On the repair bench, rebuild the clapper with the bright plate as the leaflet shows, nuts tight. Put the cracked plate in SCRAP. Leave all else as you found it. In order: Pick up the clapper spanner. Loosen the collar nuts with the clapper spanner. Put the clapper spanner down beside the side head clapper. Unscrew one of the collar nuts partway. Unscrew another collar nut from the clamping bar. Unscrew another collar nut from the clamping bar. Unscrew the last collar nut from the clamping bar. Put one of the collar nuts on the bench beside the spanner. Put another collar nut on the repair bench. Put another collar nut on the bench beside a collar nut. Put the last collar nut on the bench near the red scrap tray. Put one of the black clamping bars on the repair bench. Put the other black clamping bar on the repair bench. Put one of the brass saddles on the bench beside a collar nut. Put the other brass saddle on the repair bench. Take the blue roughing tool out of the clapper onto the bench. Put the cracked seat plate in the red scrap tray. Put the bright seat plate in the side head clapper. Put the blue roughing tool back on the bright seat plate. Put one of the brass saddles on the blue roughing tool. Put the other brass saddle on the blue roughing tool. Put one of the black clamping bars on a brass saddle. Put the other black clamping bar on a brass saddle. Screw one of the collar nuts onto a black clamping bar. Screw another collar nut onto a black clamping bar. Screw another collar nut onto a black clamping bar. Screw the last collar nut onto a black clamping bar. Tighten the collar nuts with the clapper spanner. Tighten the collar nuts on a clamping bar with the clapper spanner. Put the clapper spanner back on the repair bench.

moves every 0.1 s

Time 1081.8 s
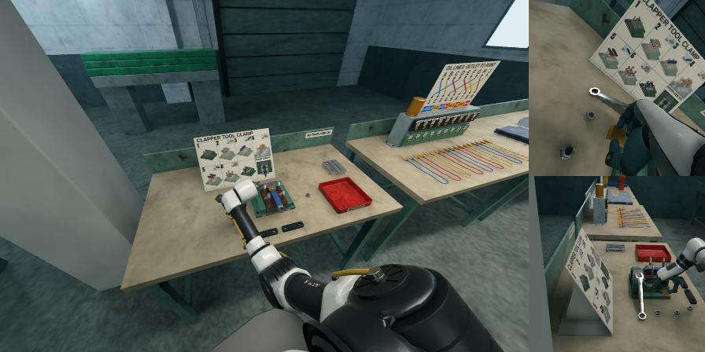C540 R474665383503600501470500595012t518528607i518564608m506545562r490542556l478542551e513626287

R492539498501500501500
R497530498
R499520499
R500512499
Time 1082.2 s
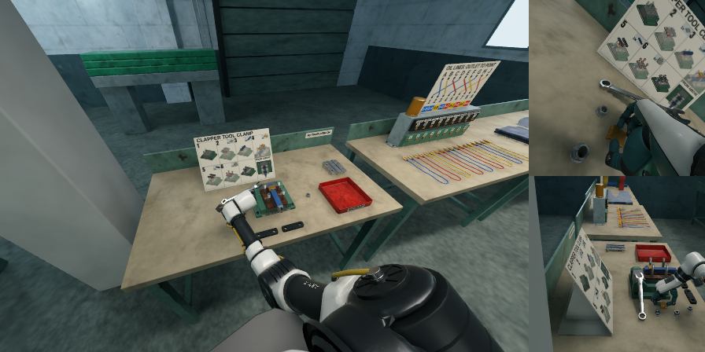C540 R473677383502600501470499595012t518528607i518564608m506545562r490542556l478542551e513626286

R500504499
hold
hold
Rt500503499i501496499
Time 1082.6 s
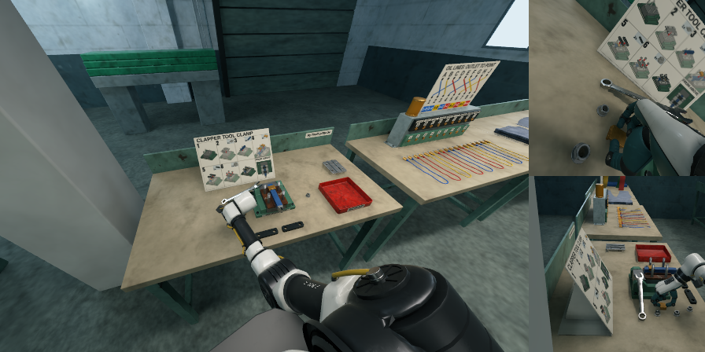C540 R473677383502600502470499595012t518528607i518565608m506545562r490542556l478542551e513626287

Rt501500500i500499500
Rt500498500i500502500
Rt499495500i499504499
Rt499491501i499509499m500499503r500499502l500499501
